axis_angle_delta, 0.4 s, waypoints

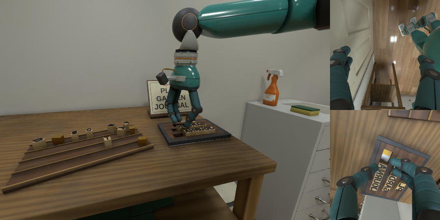R 397 -372 65, 3 -1 -100, 99 -12 3, 24, tips 0 -22 146, 12 18 146, -12 22 147. L 193 339 275, 1 0 -100, -50 -87 -1, 126, tips 0 75 145, 12 -74 147, -12 -74 147. Base. Head -46 16. Camera 168 -67 200, 67 -69 -27, -72 -70 0

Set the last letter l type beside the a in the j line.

right position: 6.4 5.7 1.5; rotation: -0.02 0.03 1.00 28.5; gripper: 2.5; thumb: 0.0 0.0 0.0; index: 0.0 0.2 0.1; middle: 0.0 0.0 0.0
left position: 0.0 0.0 0.0
base: 0.0 0.0 0.0
